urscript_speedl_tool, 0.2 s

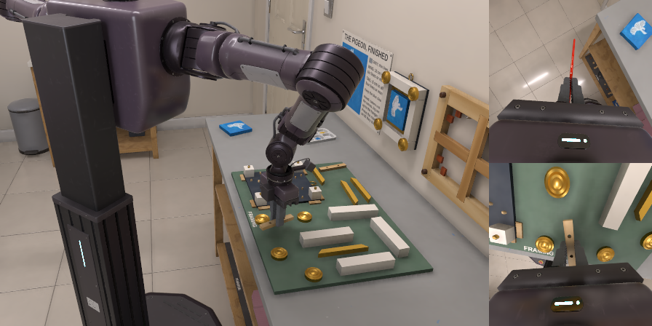R 93 671 934, 0 100 0, 50 0 -86, 15. L -366 527 1538, 16 91 39, 92 0 -39, 3. Base. Camera 725, 0 47 88, 100 -1 0

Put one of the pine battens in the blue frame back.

speedl(in_tool([0.134, -0.210, -0.072, 0.01, 0.00, -1.38]), a=5) # right
rq_move(254) # right
speedl(in_tool([-0.001, -0.002, -0.001, 0.00, 0.00, 0.00]), a=5) # left
rq_move(255) # left
set_base([0.000, 0.000, 0.00])
